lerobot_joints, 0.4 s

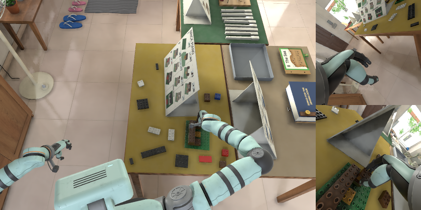R joints 61 100 -76 107 68 -39 79, 500 -463 843, 2 10 -99, 95 -33 -1, 27, tips 13 20 105, 17 59 106, 3 60 105. L joints 52 80 -41 132 86 -69 52, 447 201 917, 0 0 -100, -82 57 0, 39, tips 12 -13 104, 18 -65 105, 3 -65 105. Torso joints 195. Base. Camera -40 -119 2014, 50 -11 -86, -22 -98 0
{"right_j1.pos": 60.6, "right_j2.pos": 99.6, "right_j3.pos": -76.0, "right_j4.pos": 107.0, "right_j5.pos": 67.5, "right_j6.pos": -38.8, "right_j7.pos": 79.3, "right_grip.pos": 34, "right_thumb_x.pos": 13.0, "right_thumb_y.pos": 19.9, "right_thumb_z.pos": 104.5, "right_index_x.pos": 17.3, "right_index_y.pos": 59.4, "right_index_z.pos": 105.5, "right_middle_x.pos": 3.3, "right_middle_y.pos": 59.7, "right_middle_z.pos": 105.1, "left_j1.pos": 52.4, "left_j2.pos": 80.1, "left_j3.pos": -40.6, "left_j4.pos": 131.8, "left_j5.pos": 86.4, "left_j6.pos": -69.5, "left_j7.pos": 51.7, "left_grip.pos": 48, "left_thumb_x.pos": 12.4, "left_thumb_y.pos": -13.5, "left_thumb_z.pos": 104.1, "left_index_x.pos": 17.8, "left_index_y.pos": -64.6, "left_index_z.pos": 105.0, "left_middle_x.pos": 3.2, "left_middle_y.pos": -64.9, "left_middle_z.pos": 105.1, "t1.pos": 195.5, "forward.pos": 0.0, "left.pos": 0.0, "turn_left.pos": 0.0}

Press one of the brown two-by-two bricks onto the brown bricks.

{"right_j1.pos": 59.3, "right_j2.pos": 98.3, "right_j3.pos": -76.1, "right_j4.pos": 106.3, "right_j5.pos": 64.5, "right_j6.pos": -38.2, "right_j7.pos": 81.3, "right_grip.pos": 15, "right_thumb_x.pos": 13.4, "right_thumb_y.pos": 31.5, "right_thumb_z.pos": 101.7, "right_index_x.pos": 17.7, "right_index_y.pos": 51.2, "right_index_z.pos": 103.3, "right_middle_x.pos": 3.4, "right_middle_y.pos": 56.1, "right_middle_z.pos": 104.1, "left_j1.pos": 52.4, "left_j2.pos": 80.1, "left_j3.pos": -40.6, "left_j4.pos": 131.9, "left_j5.pos": 86.4, "left_j6.pos": -69.5, "left_j7.pos": 51.8, "left_grip.pos": 49, "left_thumb_x.pos": 12.6, "left_thumb_y.pos": -13.2, "left_thumb_z.pos": 104.1, "left_index_x.pos": 17.8, "left_index_y.pos": -65.1, "left_index_z.pos": 105.0, "left_middle_x.pos": 3.2, "left_middle_y.pos": -65.7, "left_middle_z.pos": 105.4, "t1.pos": 195.5, "forward.pos": 0.0, "left.pos": 0.0, "turn_left.pos": 0.0}
